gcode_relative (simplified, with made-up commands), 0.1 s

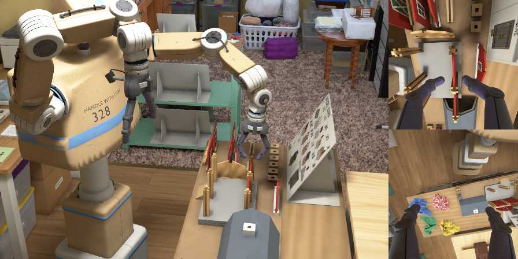R 336 -234 535, 0 0 -100, 0 100 0, 126, tips 0 -74 146, 0 74 147. L 475 296 189, -7 -2 -100, 96 25 -7, 33, tips 0 25 146, 0 -25 146. Base. Camera 983 -1337 1181, -36 81 -46, 92 40 -1

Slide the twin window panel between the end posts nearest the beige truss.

T1 G91 G1 X-1.1 Y1.2 Z0.4
T2 G91 G1 X-0.7 Y0.7 Z0.3 A0.0 B0.0 C0.0 S33.8
M100 (base) 2.2 -2.5 0.6
